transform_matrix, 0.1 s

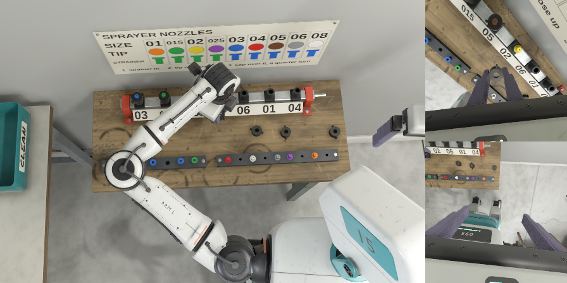R 300 -100 494, 0 0 -100, 0 -100 0, 128. L 451 297 142, -1 0 -100, 87 -49 -1, 30. Base. Camera 46 279 1399, 25 2 -97, 6 -100 -1
right matrix: 1.000 0.000 -0.001 0.300 0.000 -1.000 0.001 -0.100 -0.001 -0.001 -1.000 0.494; gripper: 0.128
left matrix: 0.491 0.871 -0.006 0.451 0.871 -0.491 0.001 0.297 -0.002 -0.006 -1.000 0.142; gripper: 0.030
base: 0.000 0.000 0.000

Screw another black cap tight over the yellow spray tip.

right matrix: 1.000 0.000 0.000 0.300 0.000 -1.000 0.001 -0.100 0.000 -0.001 -1.000 0.494
left matrix: 0.507 0.862 -0.006 0.482 0.862 -0.507 0.001 0.300 -0.002 -0.006 -1.000 0.172; gripper: 0.021
